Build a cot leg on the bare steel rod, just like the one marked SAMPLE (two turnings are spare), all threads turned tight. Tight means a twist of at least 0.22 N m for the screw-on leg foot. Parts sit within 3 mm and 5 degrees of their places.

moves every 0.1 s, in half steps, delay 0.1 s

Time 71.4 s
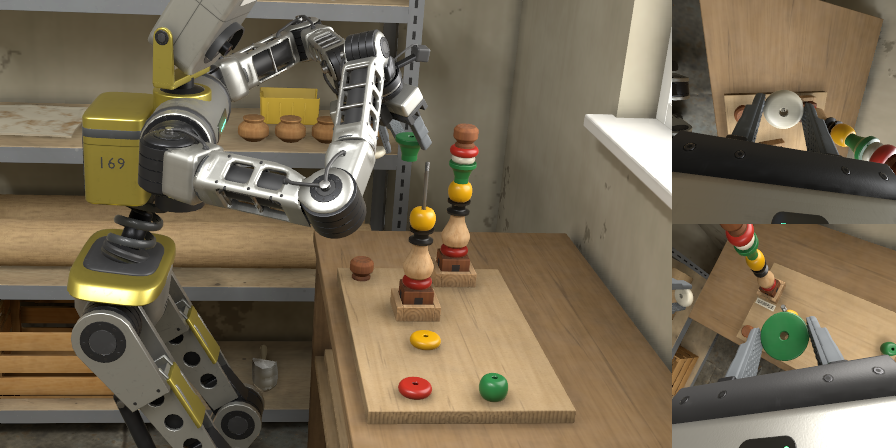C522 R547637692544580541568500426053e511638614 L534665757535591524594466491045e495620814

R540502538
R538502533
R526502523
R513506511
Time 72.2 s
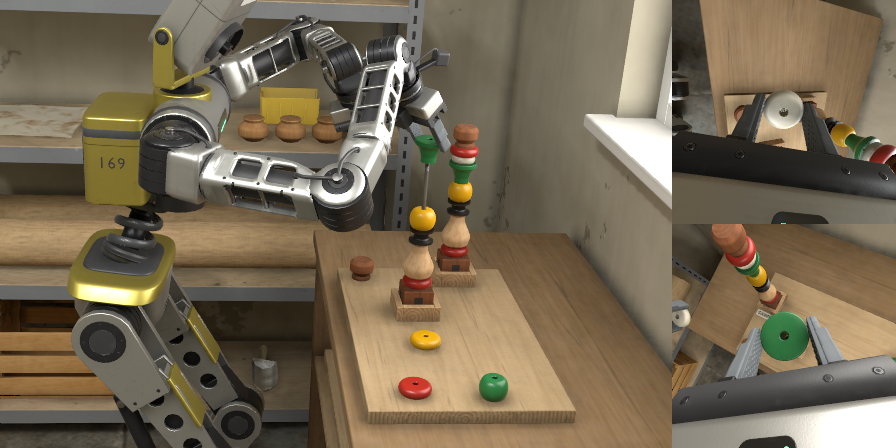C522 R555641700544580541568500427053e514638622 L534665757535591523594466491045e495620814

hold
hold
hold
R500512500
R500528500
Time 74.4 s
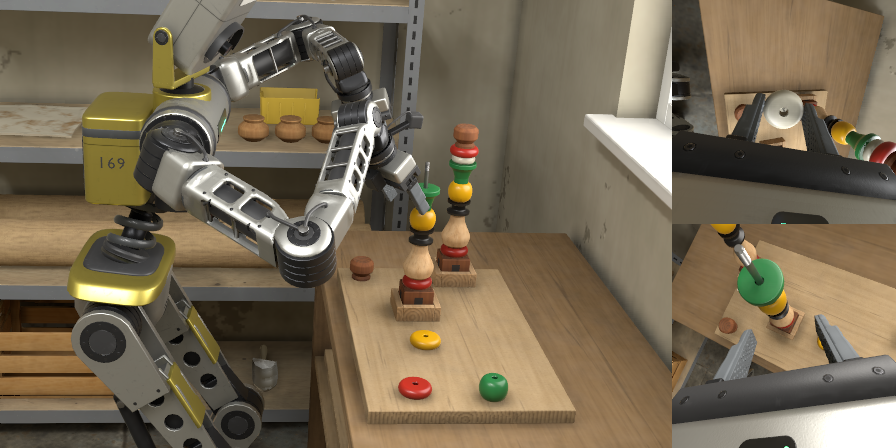C522 R545666684546580539565500424071e502654603 L534664756534591523594468489045e496620813

R502566410499514502500 L542470429501516515500
R503566413500516500500 L547464421501520517500e545456420
R503566413500516500500 L548464417503520518500e538452414
R503566413500514500500 L549462415501520517500e537464407
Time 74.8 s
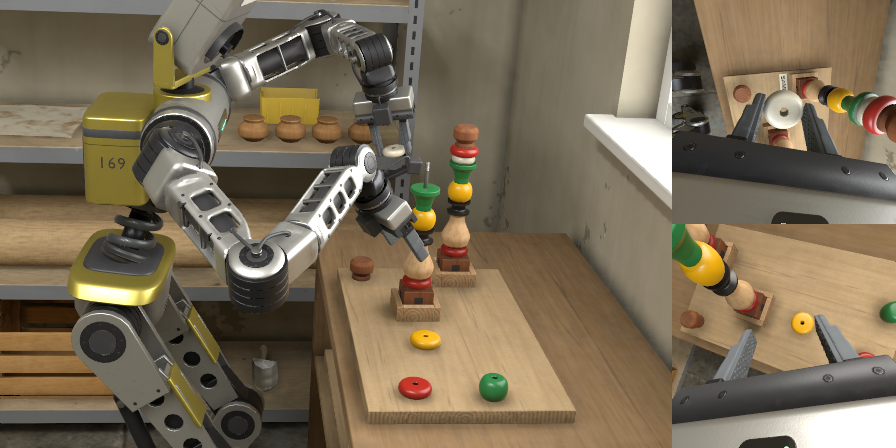C522 R545680665550580534556500417071e485658589 L543658741525594521595479478045e505614800

R503566413500514500500 L549464415501520517500e530466402
R503566413500514500500 L547464419502522520500e522468400
R501566412500516500500 L542466423502524520500e516474398
R501566412500516500500 L536470428501520515500e509480400
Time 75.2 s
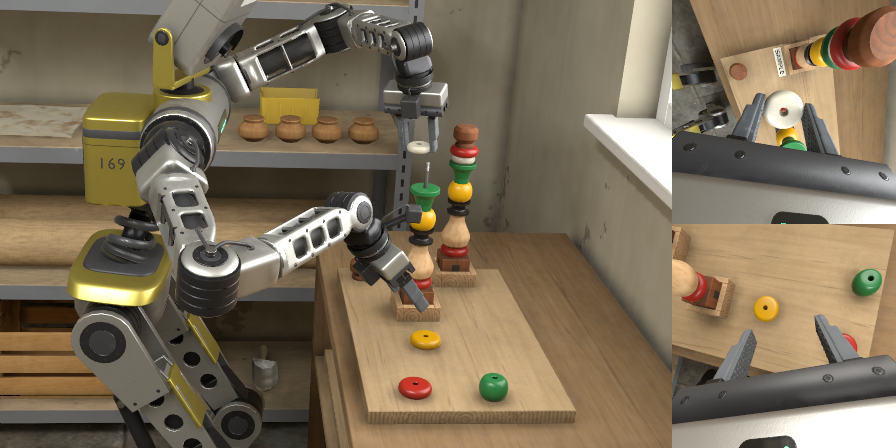C522 R546694646553580528547500412071e468656580 L553650723514597519592494462045e512607778

R502566415500514500500 L530470432501512509500e506488405
R505566420500514500500 L518476445501506504500e501494427
R508566429498514499500 L507488460
R510554455 L502494482
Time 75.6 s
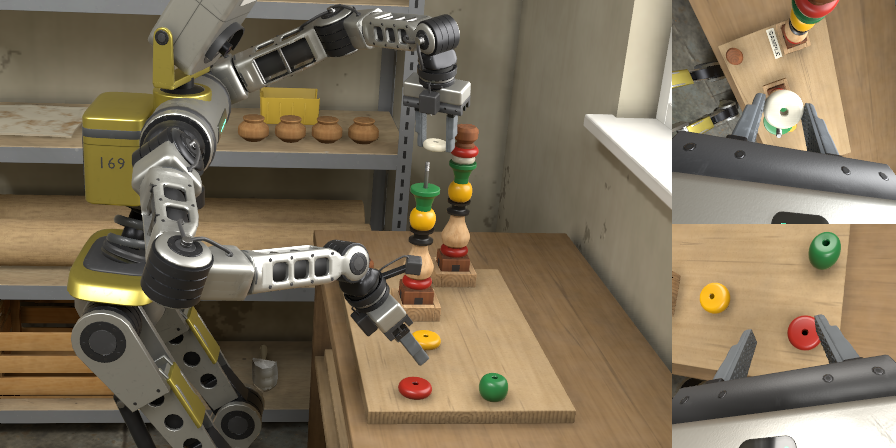C522 R547709628556580523537500407071e458651576 L558645709509598519589501455045e513604758

R511538480500504500500 L500498494498500499500
R508520496
hold
hold
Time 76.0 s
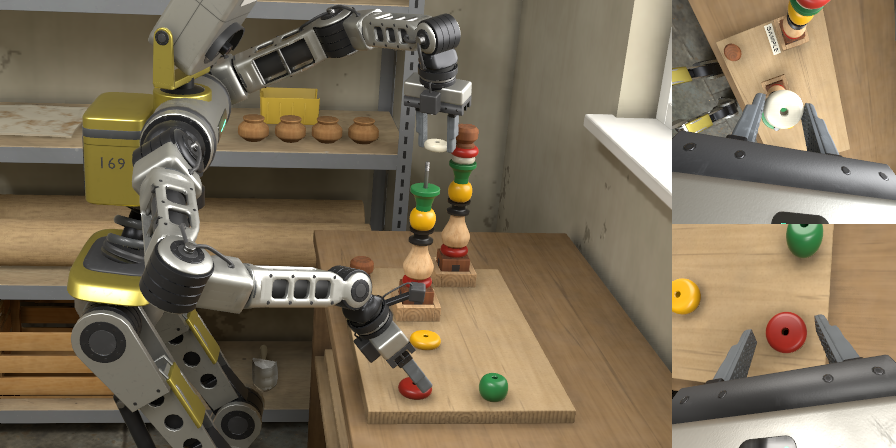C522 R549716624557580521534500406071e458653577 L558644708509598518589500455045e513604756

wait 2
L497500495
L492500485
L486502472
L482502465
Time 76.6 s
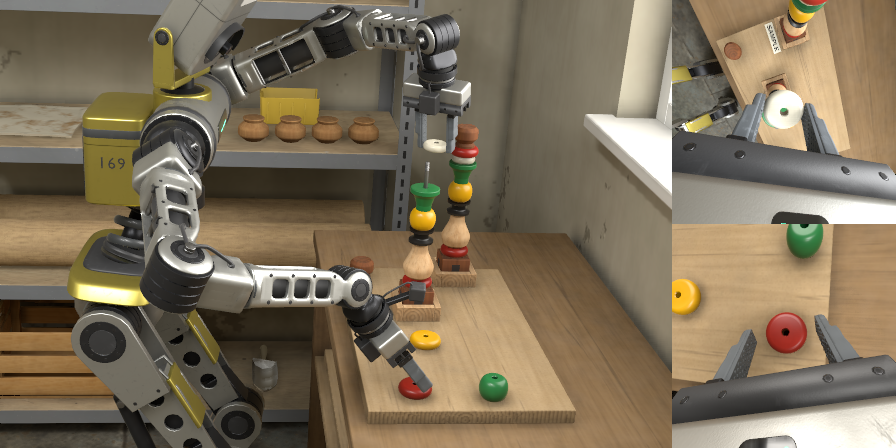C522 R549715624557580521534500406071e458653577 L558644706509598518589500455045e513604755

L483502469
L488502479
L495508490
L499516496
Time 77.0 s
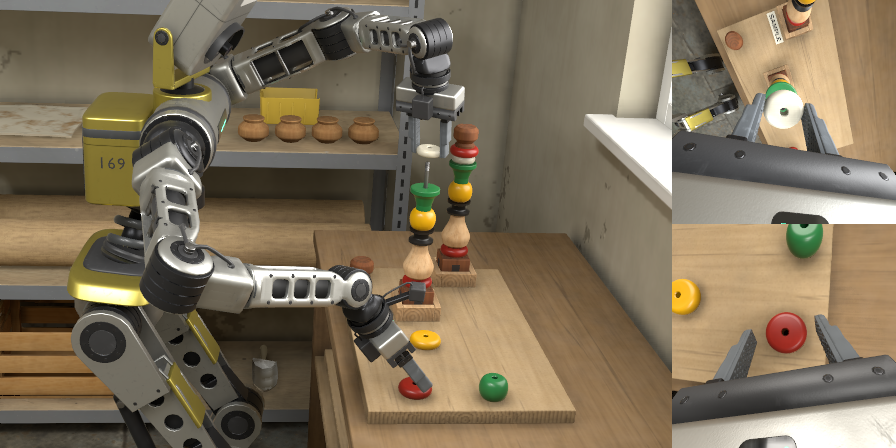C522 R549715624557580521534500406071e458653577 L554645700509598519589500455045e512604751

L500522500
L500522500
L500514500
hold
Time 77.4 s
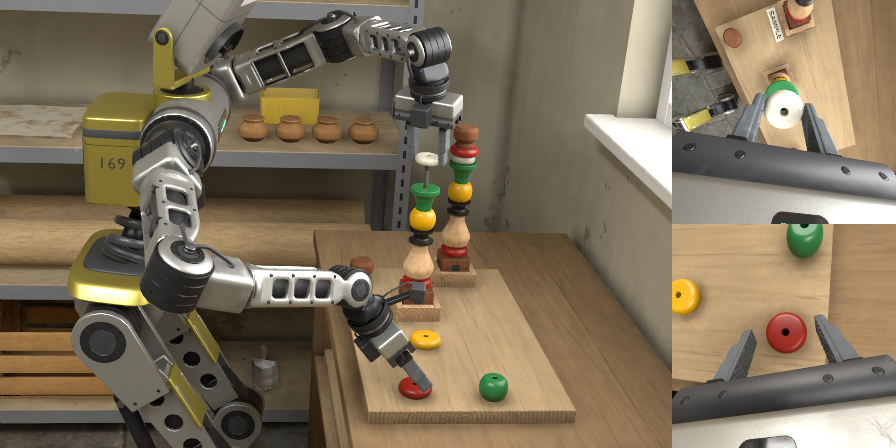C522 R549715624557580521534500406071e458653577 L554649700509598519589500455045e513605751

hold
hold
L500512500
L500524500
L500538500
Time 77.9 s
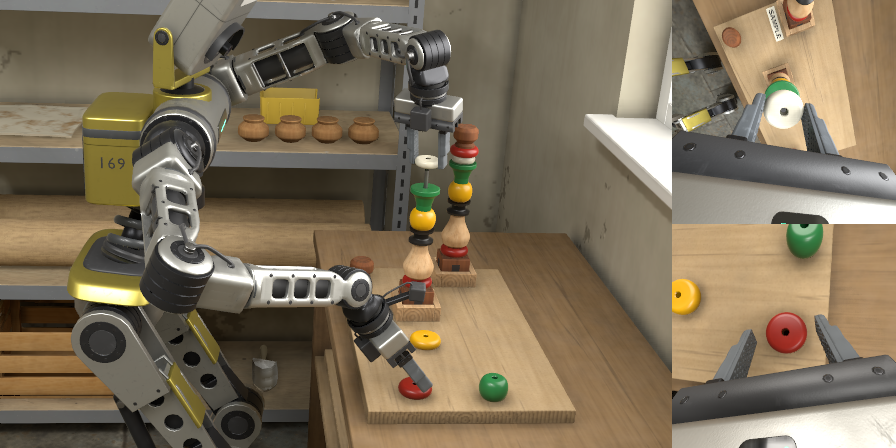C522 R549715624557580521534500406071e458653577 L554650700509598518589500455045e513606752

L500544500
L500536500
L502524501500500500516
L500512500
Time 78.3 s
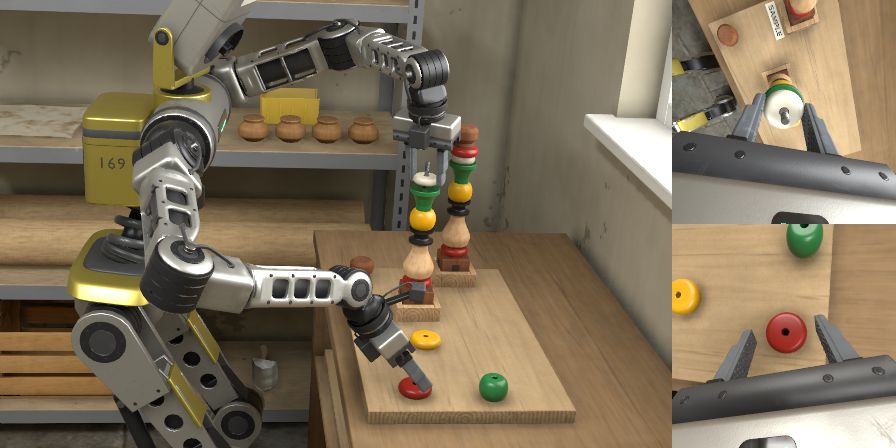C522 R549715624557580521534500406071e458653577 L554659700509598519589500455045e515609753

hold
hold
L501498503
L508492515
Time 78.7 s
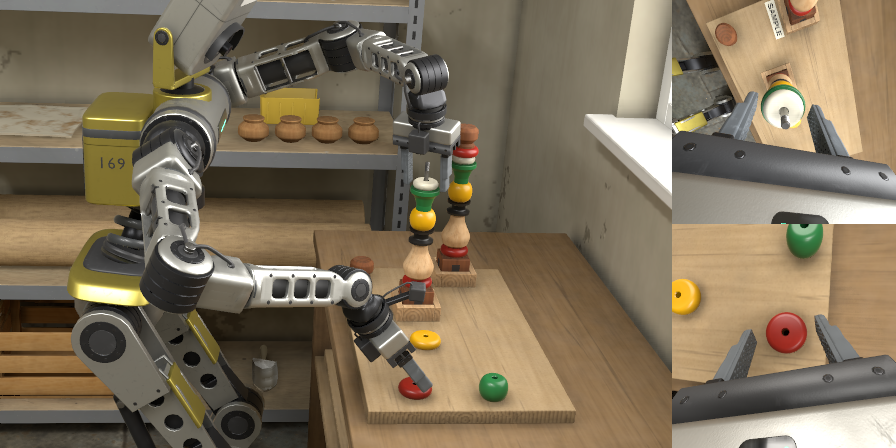C522 R549715624557580521534500406071e458653577 L554660700509598519589500455061e515610753

L513486532
R500500500 L512480561
L506478586501498498500
L489486597499494489500
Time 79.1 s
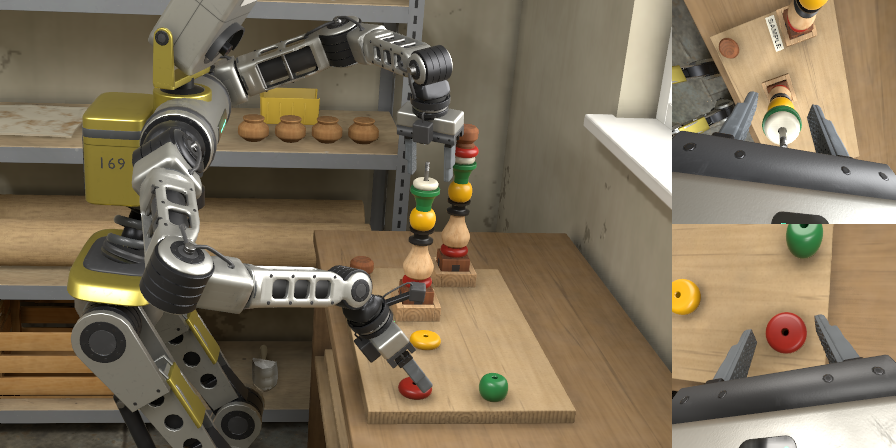C522 R549715624557580521534500406071e458653577 L556657709509598519589500455061e515609759

L469496597500488481500
L456502597500486479500e461482614
L452504596500488481500e452488609
L450506597500488481500e447498605
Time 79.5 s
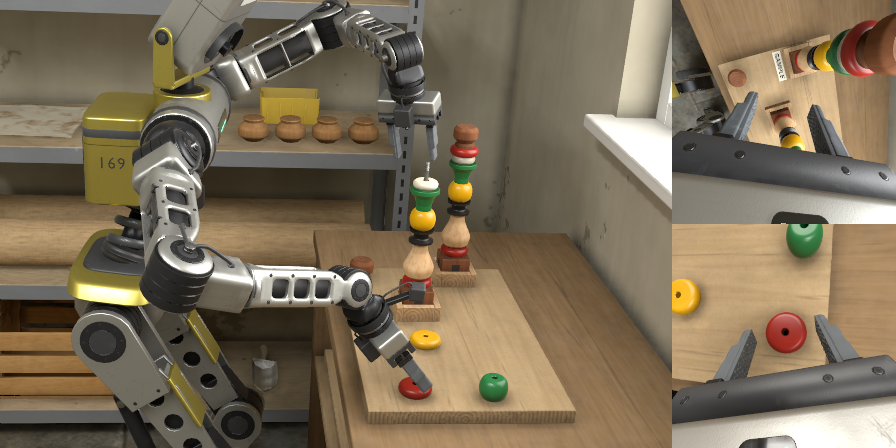C522 R549715624557580521534500406071e458653577 L550656730521596519592488462061e510605782

L450506597500488481500e440506600
L450504597499488483500
L450504597499488483500
L452504598501488484500
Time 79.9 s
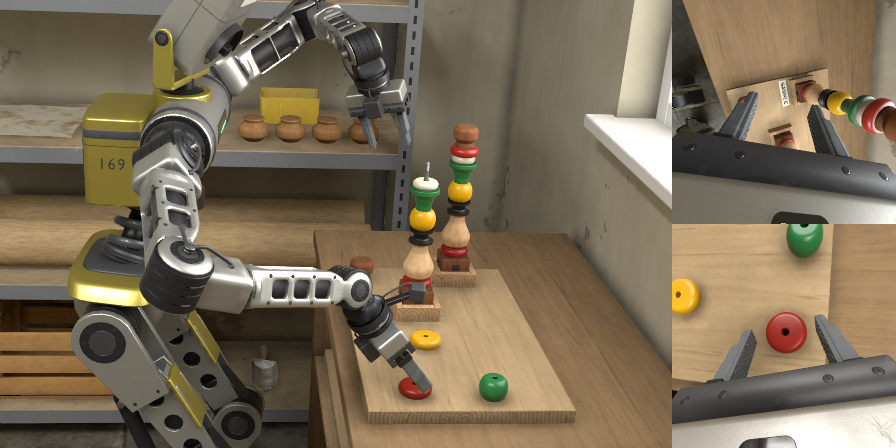C522 R549715624557580521534500406071e458653577 L539657751533592520592474470061e497606805

L454504590501488484500
L465504569500492487500
L477502545501494492500
L489500522
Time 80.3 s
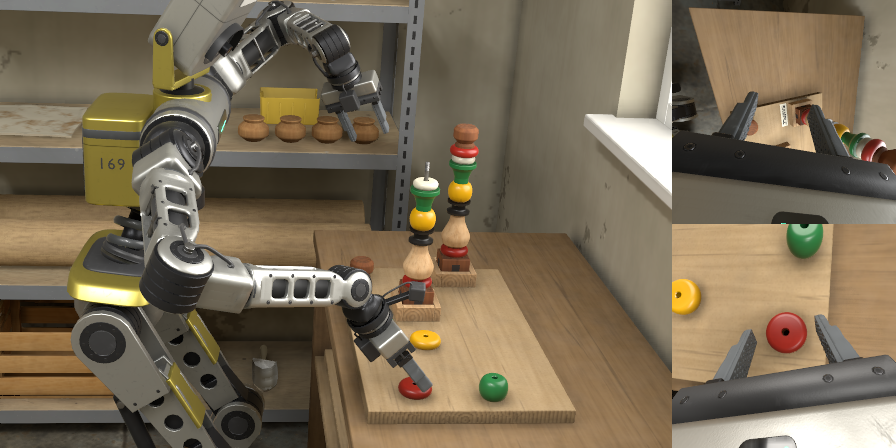C522 R549715624557580521534500406071e458653577 L530658768542588522590464476061e481614821

hold
hold
hold
hold
R504508501
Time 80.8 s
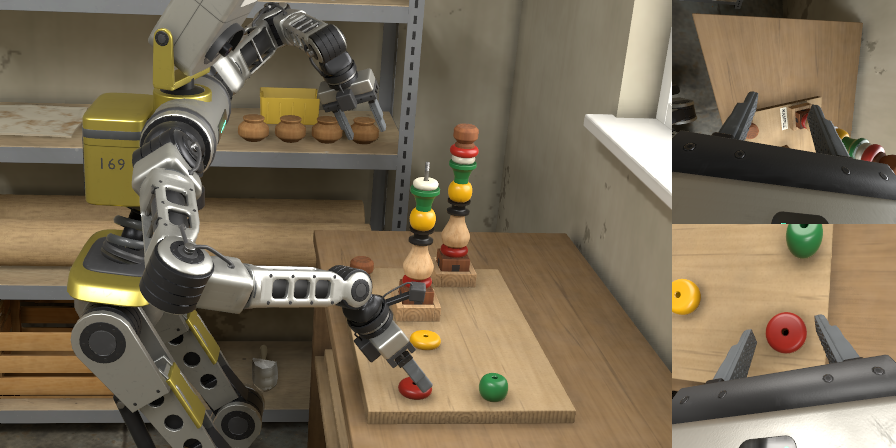C522 R549715624557580521534500406071e458653577 L529658770542588524590463477061e479616823

R507516504
R507522504
R508522502
R506522502
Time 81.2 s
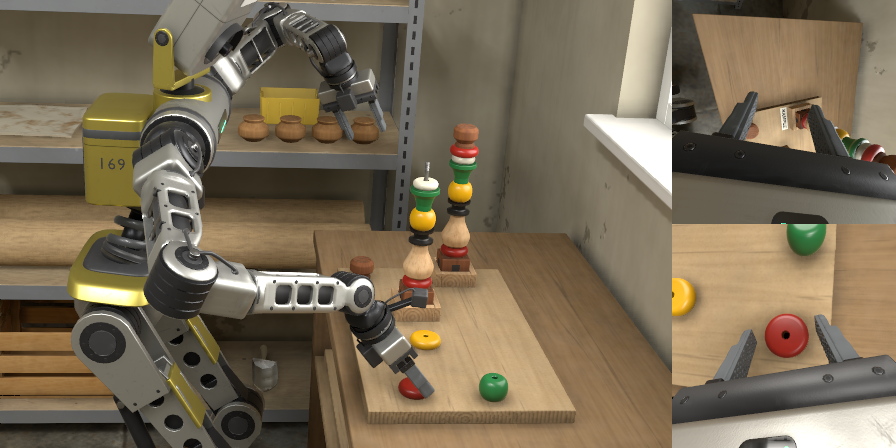C522 R550719625557580521534500406071e459655578 L529658770542588524590463477061e479616823

R502518501
hold
hold
R500500500
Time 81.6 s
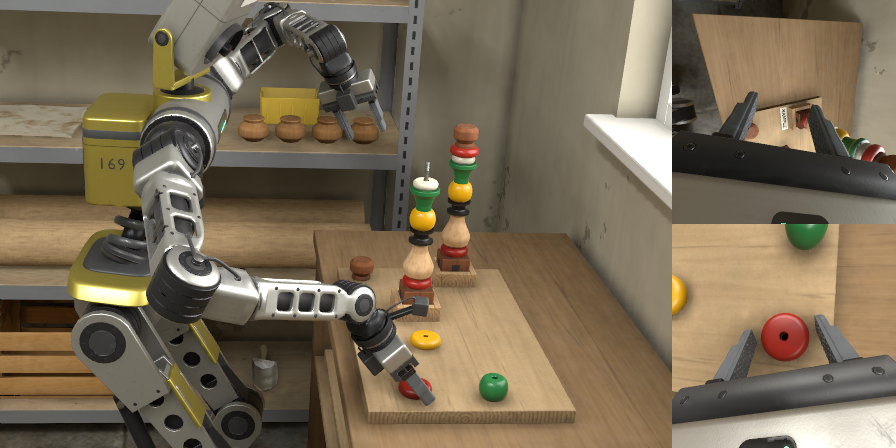C522 R550722625557580521534500406071e460657578 L529658770542588524590463477061e479616823

R500500500500500500460
R500500500500500500460
R500500500500500500460
R500500500500500500490
R500492500500500500490
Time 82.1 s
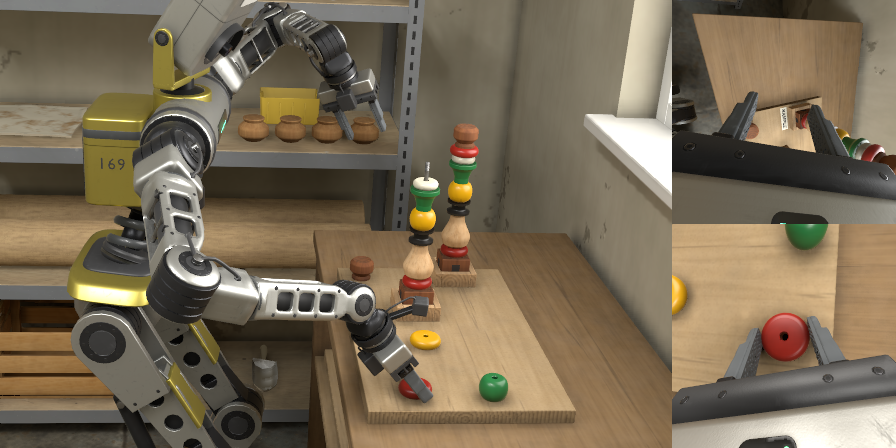C522 R550722625557580521534500406054e460657578 L529658770542588524590463477061e479616823

R500478500500500500490
R499454508 L499500502
R497430522
R495418541500498500500
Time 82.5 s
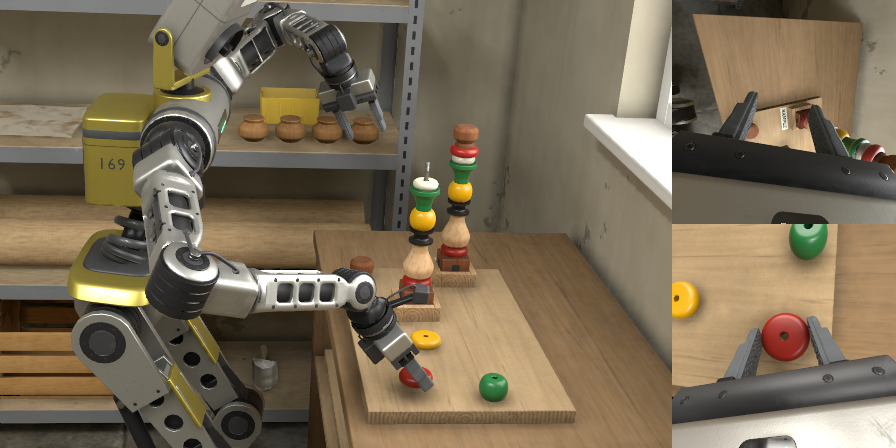C522 R550715626557580521534500406054e459656578 L529658770542588524590463477061e479616823

R494420559500496500500
R492424571500494500500e534502511
R493426573e542506514
R492426575500496500500
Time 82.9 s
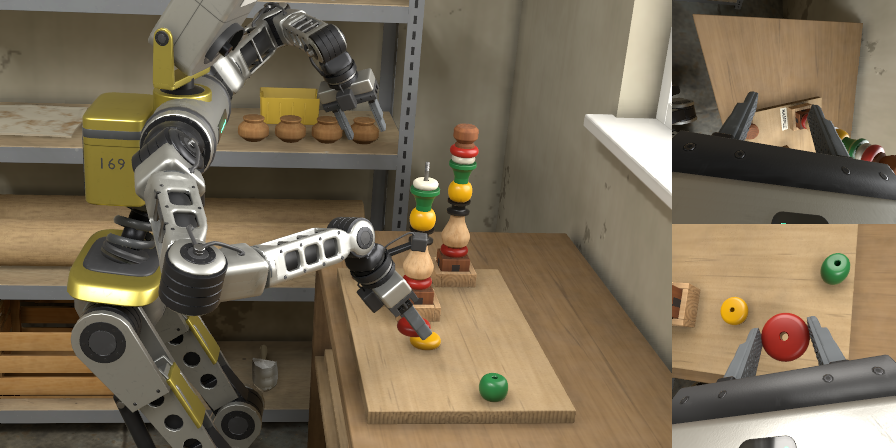C522 R549698639556580522537500407054e463654578 L529658770542588524590463477061e479616823

R491426575500496500500
R491426575500494500500
R492428575
R492428575502496501500
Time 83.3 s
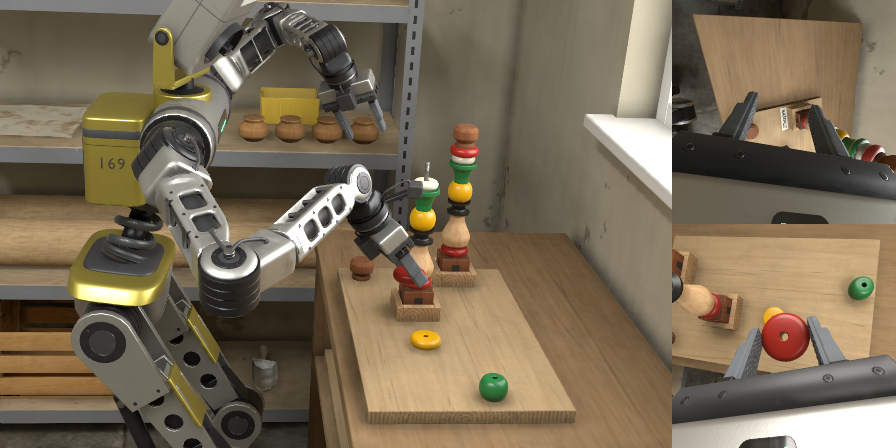C522 R547682655556580524540500408054e475657583 L529658770542588524590463477061e479615823

R491428575499496502500
R491426575499496502500
R492426575500496500500
R493426573500494500500
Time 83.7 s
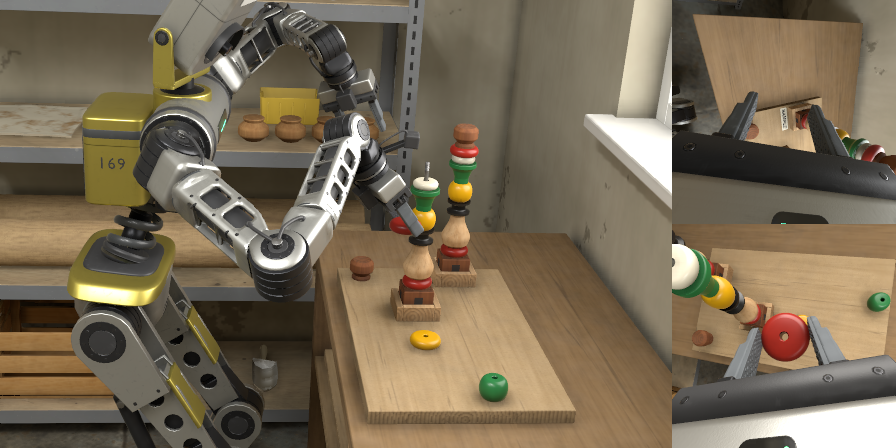C522 R545666671554580525542500409054e493656595 L529658770542588524590463477061e479615823

R491428575500494500500
R495428574502496501500
R500430571503496499500e545434561
R506442559e530428543
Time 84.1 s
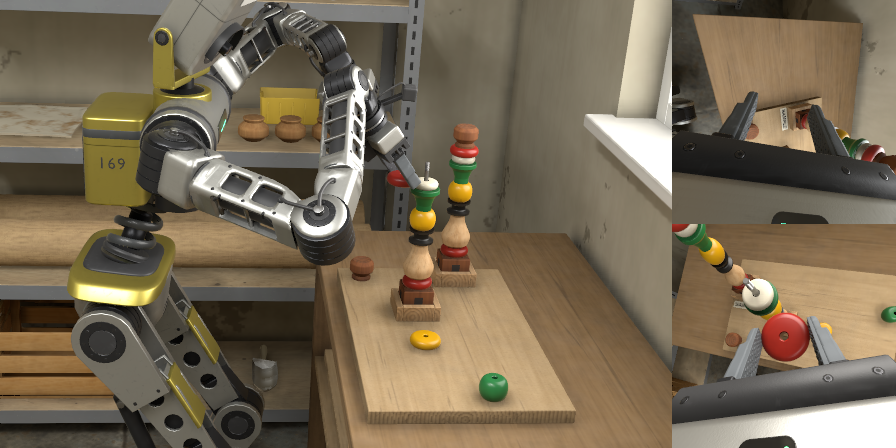C522 R544650687553580527546500411054e508647610 L529658770542588524590463477061e479615823

R510460539 Le498496499
R510478520
R506492508
hold
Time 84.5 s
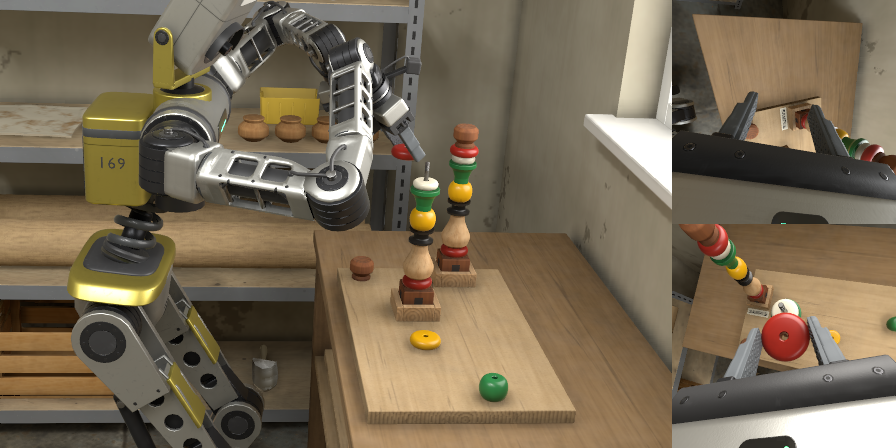C522 R546643694553580528546500411054e512636617 L529658770542588524590463477061e478615823

hold
hold
R510500503
R520502509
R534502517
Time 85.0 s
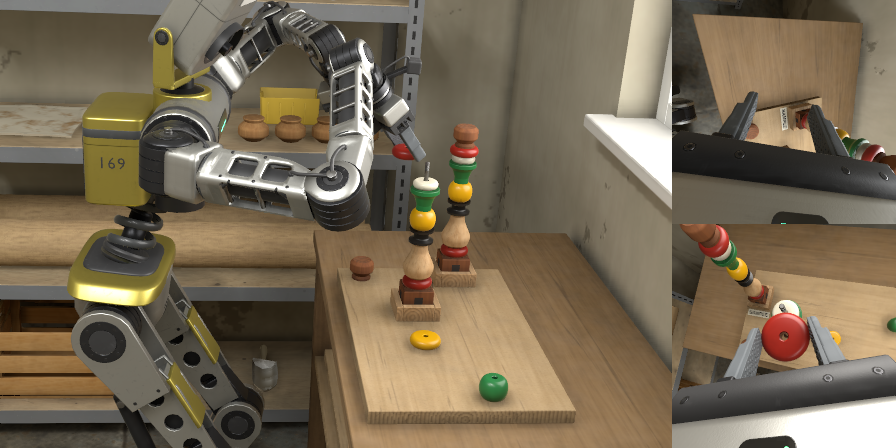C522 R546643695554580528546500411054e512636618 L529658770542588524590463477061e478615823

R543502522
R537502521
R525502512498500499500
R513506506
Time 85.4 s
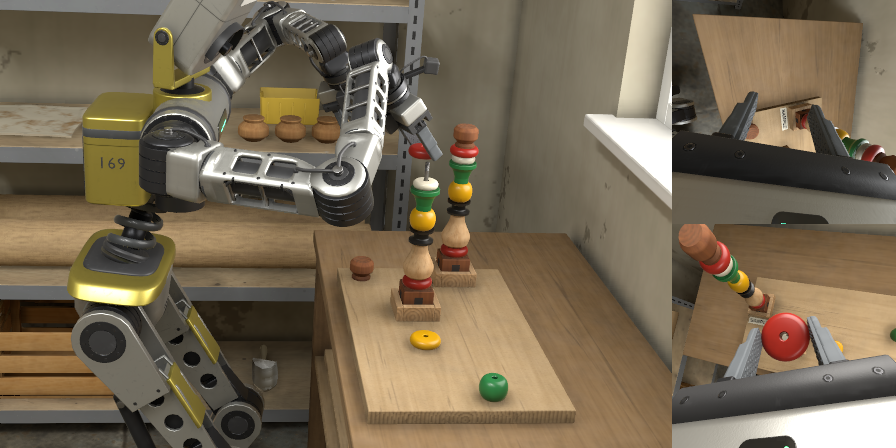C522 R554644699553580528546500411054e514636622 L529658770542588524590463477061e478615823

R504514501
R500522500
R500524500
R500516500
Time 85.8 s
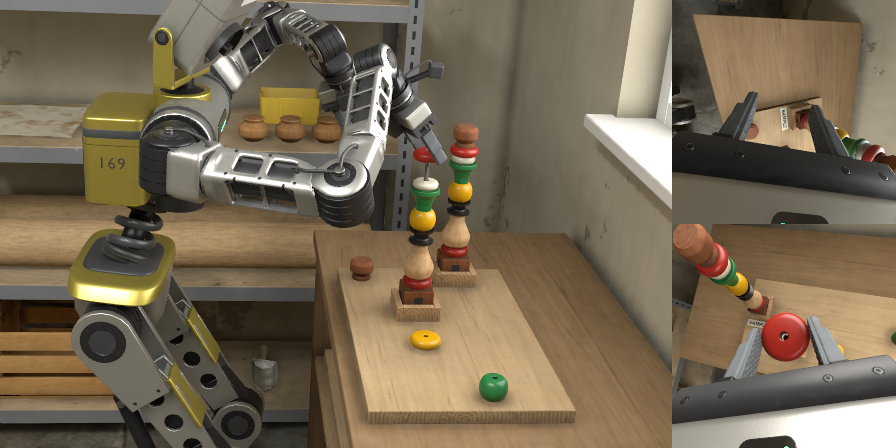C522 R556646700553580528546500411054e514638623 L529658770542588524590463477061e478615823

hold
hold
R500516500
R500530500
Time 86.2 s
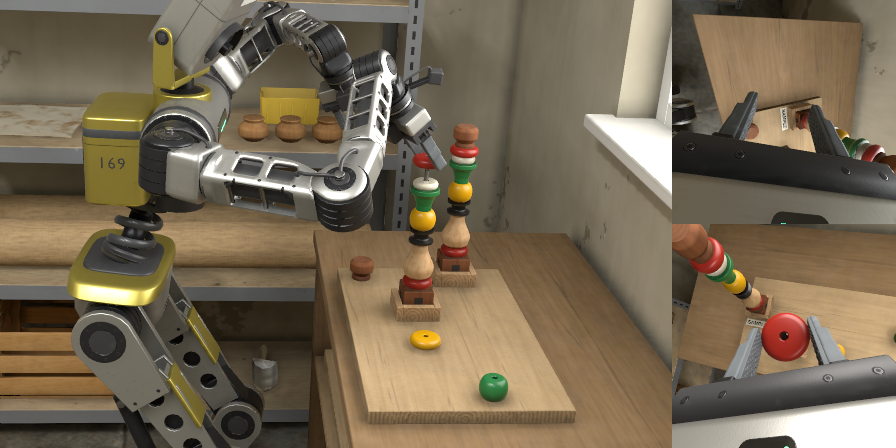C522 R556648700553580527546500411054e514639622 L529658770542588524590463477061e478615823

R500534500
R500528500500500500516
R500518500
hold
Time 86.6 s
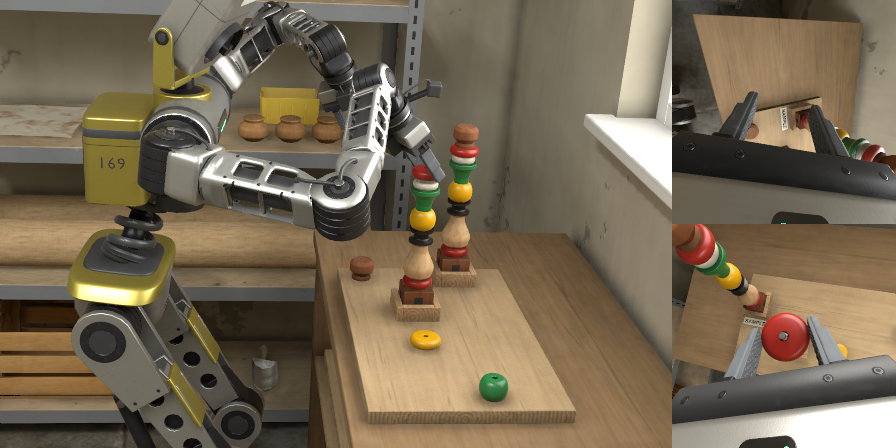C522 R556655700553580528546500411062e514642621 L529658770542588524590463477061e478615823

hold
R496498499
R488496492
R471494484
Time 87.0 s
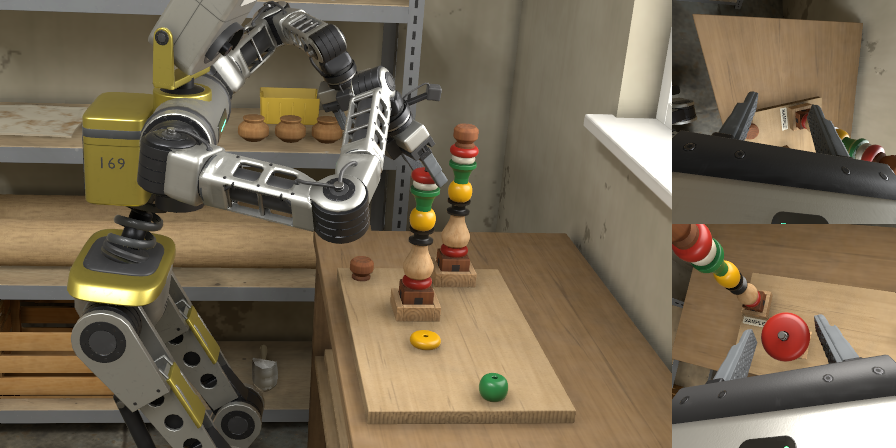C522 R555655700553580528546500411070e514643621 L529658770542588524590463477061e478615823

R444496478
R426504476500498500492
R426532501500492500500
R438562530499484502500
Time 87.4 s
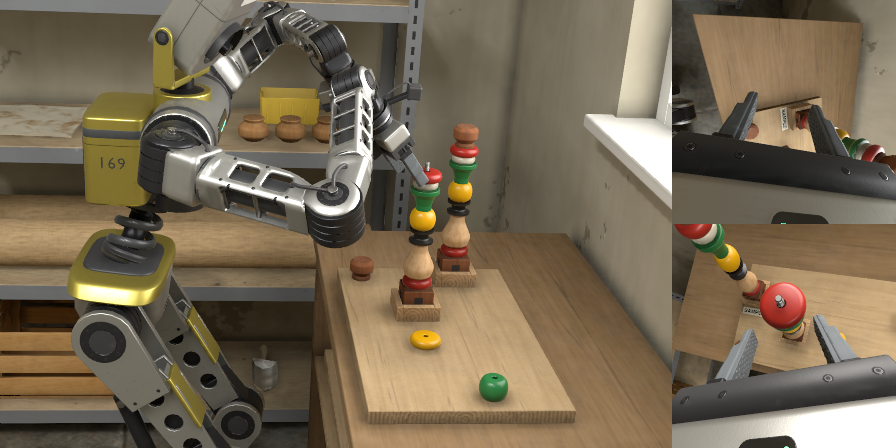C522 R545655696554580528547500412062e511643616 L529658770542588524590463477061e478615823

R448580550499480502500
R457582555500482500500
R464582558500482500500
R470582562500482500500
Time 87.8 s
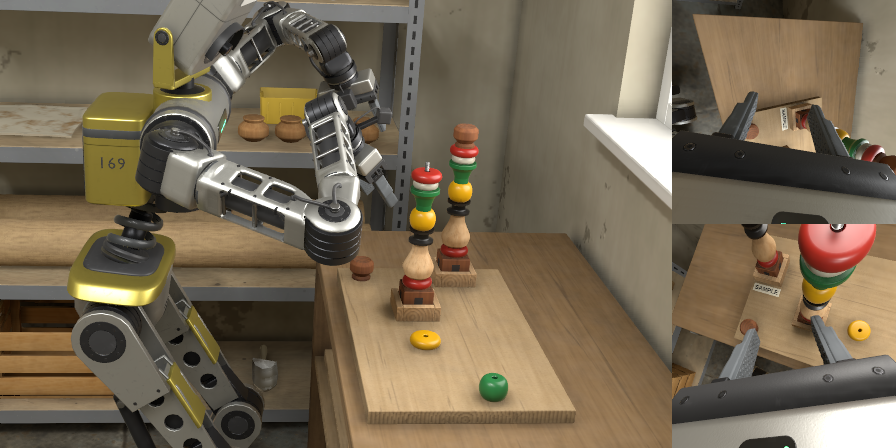C522 R533670704550580534557499418062e511652618 L529658770542588524590463477061e478615823

R475584563500482500500
R481582565502482501500
R489582566502482501500
R496580566500482500500
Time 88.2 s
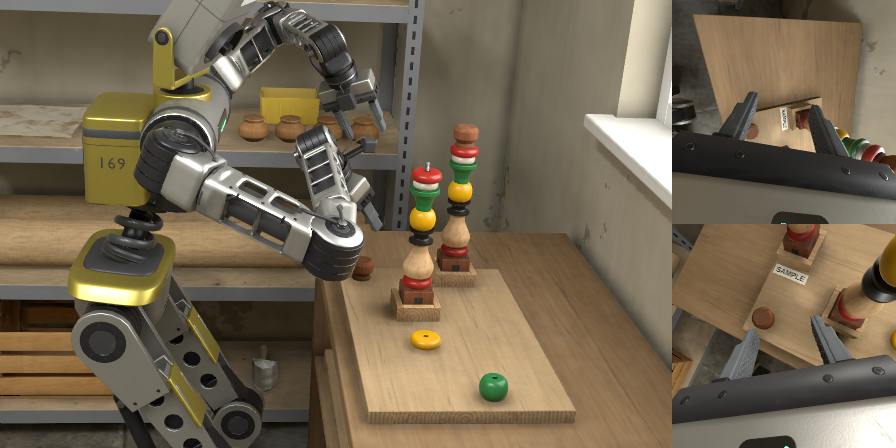C522 R528688718545580540568500426062e511662626 L529658770542588524590463477061e478615823

R502578564500484500500
R506574559500486500500
R509558543
R509538524
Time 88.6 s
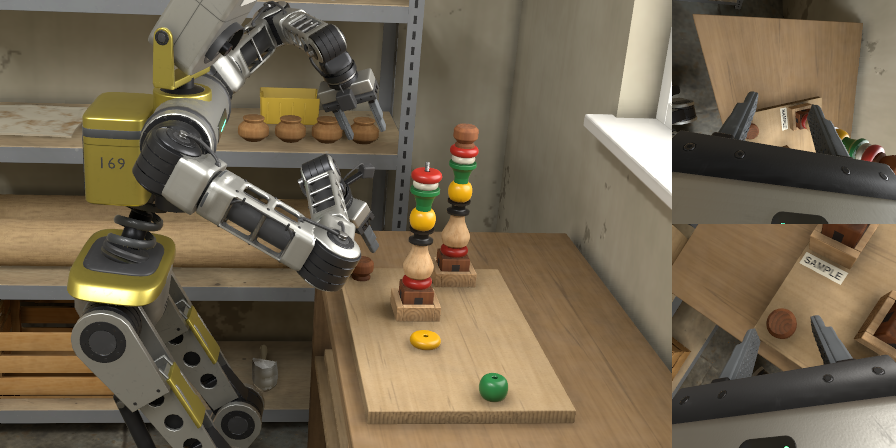C522 R528705732539580545576500435062e510671635 L529658770542588524590463477061e478615823

R507518511
hold
hold
hold
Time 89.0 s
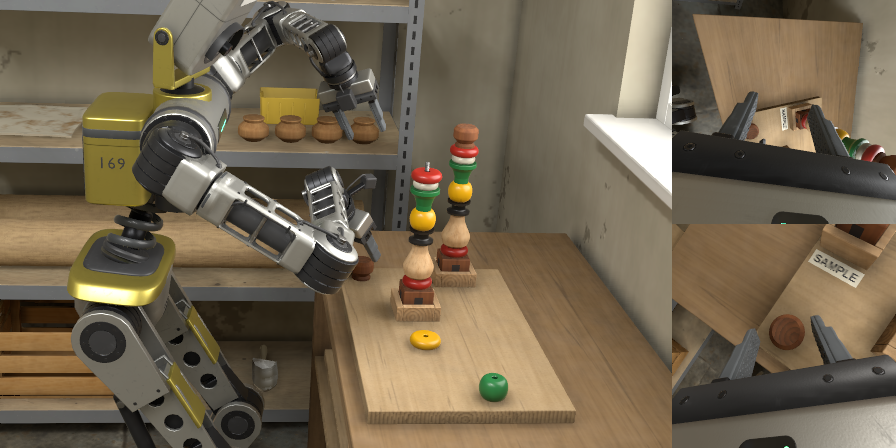C522 R529710735539580546576500436062e509673638 L529658770542588524590463477061e478615823

R501498498500498500500
R500500500
R503512503
R504524506
R504530506
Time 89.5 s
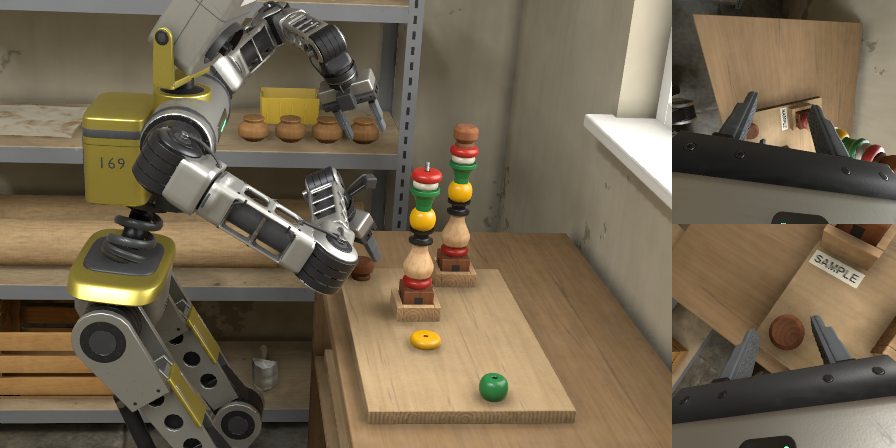C522 R530711735539580546577500436062e509673638 L529658770542588524590463477061e478615823

R504530506
R503528503
R502522501
hold
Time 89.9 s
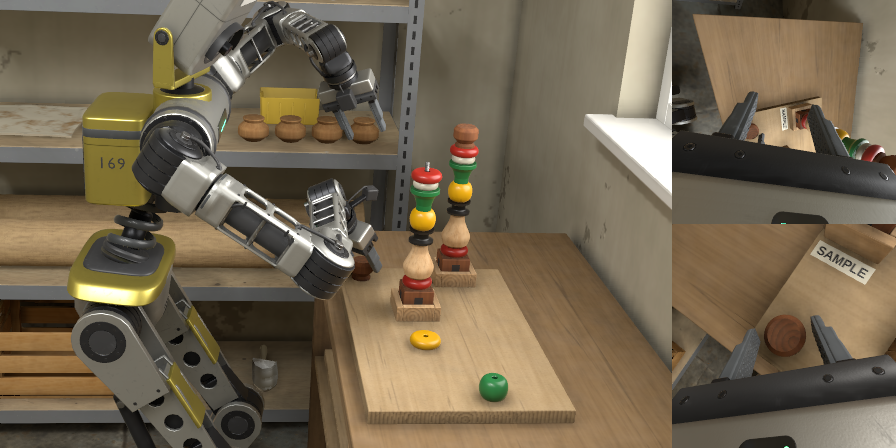C522 R530717736538580546577500436062e508676639 L529658770542588524590463477061e478615823

R500504500
hold
R498500499500500500460
R500500500500500500460
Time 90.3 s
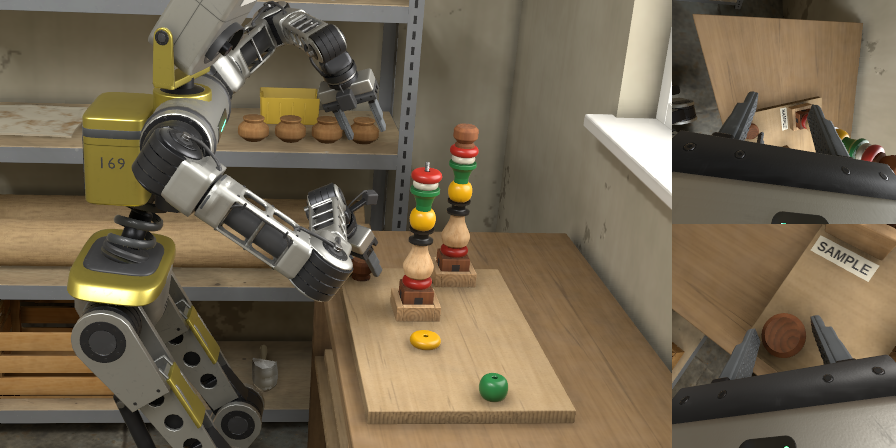C522 R531719736539580546577500436062e507677639 L529658770542588524590463477061e478615823

R500500500500500500460
R500500500500500500490
R500492500500500500490
R500476500500500500490
R502450494e514474494
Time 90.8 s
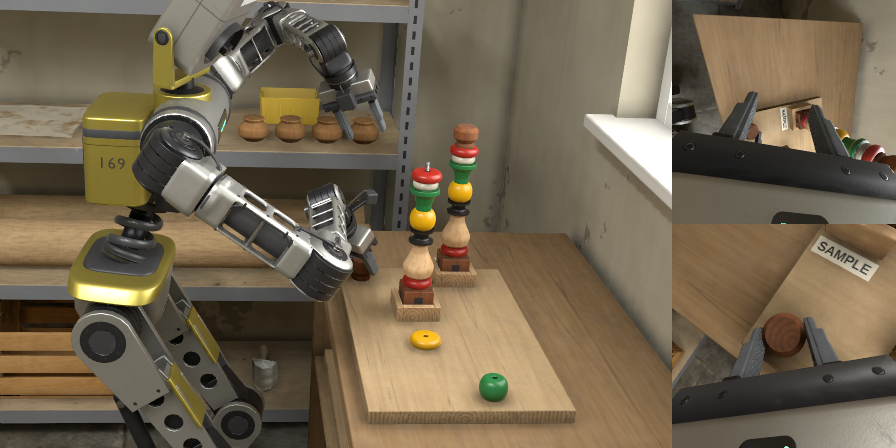C522 R530718736538580546577500436046e507676639 L529658770542588524590463477061e478615823

R503424484e521458486
R502410469
R502408454
R503408446
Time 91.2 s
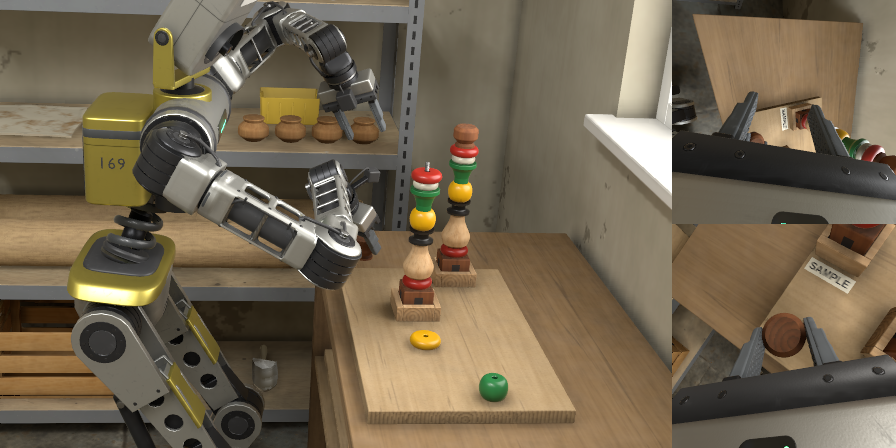C522 R531704733539580546577500436046e511669636 L529658770542588524590463477061e478615823

R504408442
R504410442
R506410441
R506410441
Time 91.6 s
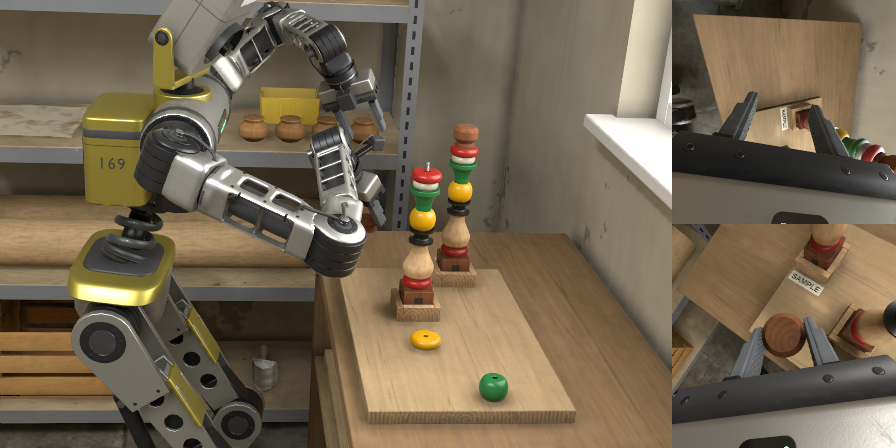C522 R531684721539580546577500436046e512659626 L529658770542588524590463477061e478615823

R508410442
R511410440
R511412440
R515414440
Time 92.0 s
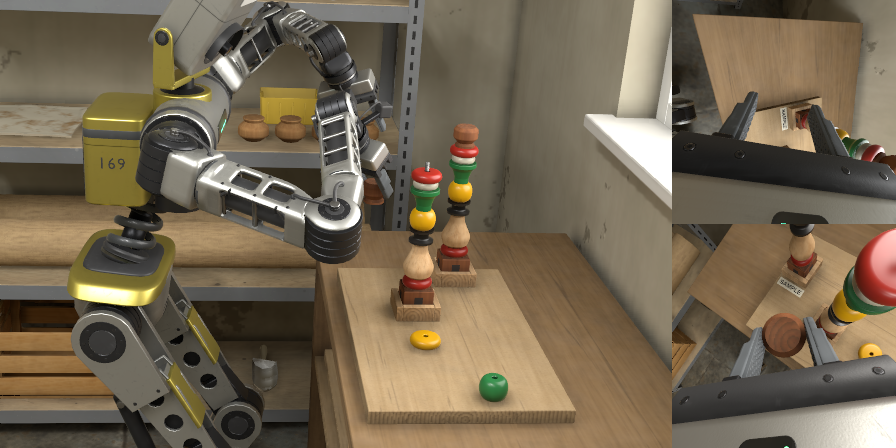C522 R533665708539580546577500436046e511649616 L529658770542588524590463477061e478615823

R520414439
R534424440
R555440446
R560458465
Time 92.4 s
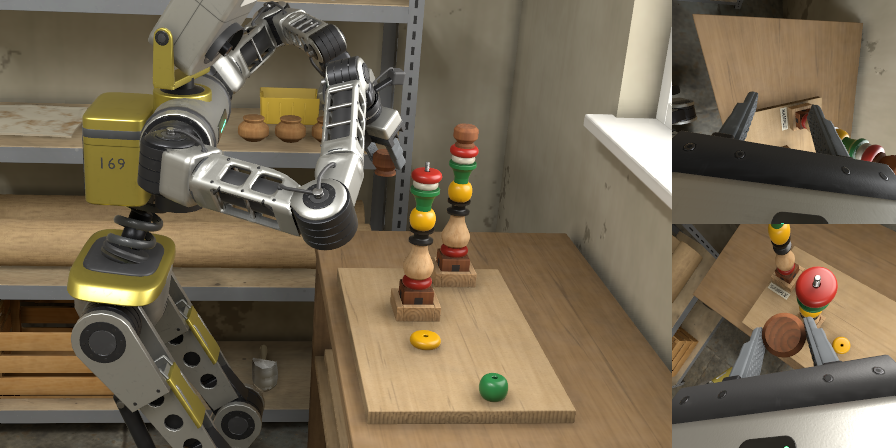C522 R537647695538580546577500436046e507640608 L529658770542588524590463477061e478615823

R546472488
R527484502 L500500500
R511494504
hold
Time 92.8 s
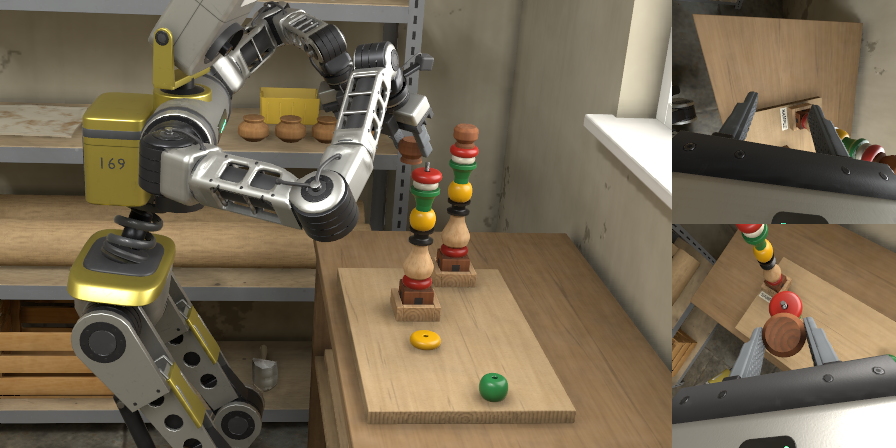C522 R547640691538580546577500436046e508637609 L529658770542588524590463477061e478615823

hold
hold
R508500509
R515502518
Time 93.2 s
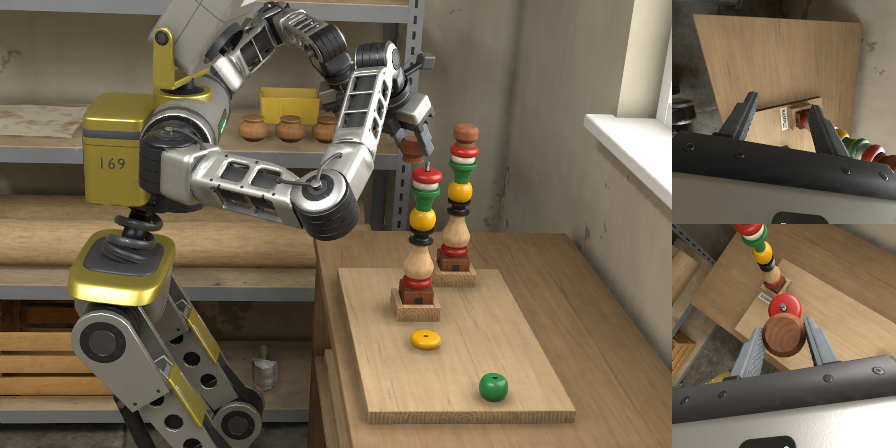C522 R547640691538580546577500436046e508637609 L529658770542588524590463477061e478615823

R526502531
R531502540
R529502535
R520502523
